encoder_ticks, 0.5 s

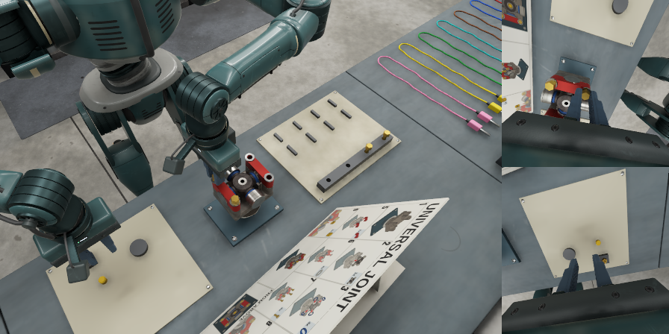R joints 104 62 -110 110 94 -80 47, 429 -292 116, 1 0 -100, 0 -100 0, 27. L joints 91 7 -87 85 -90 94 -10, 444 -41 155, 1 1 -100, -100 -4 -1, 14. Torso joints 429. Base. Camera 761 -211 716, -43 35 -83, 62 78 1
3237,2750,792,3300,3112,1133,2578,27,3088,2126,1057,3013,1029,3112,1938,14,429,0,0,2048

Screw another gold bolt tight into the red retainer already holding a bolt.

3237,2750,792,3300,3112,1133,2578,27,3088,2123,1057,3010,1028,3119,1168,11,429,0,0,2048
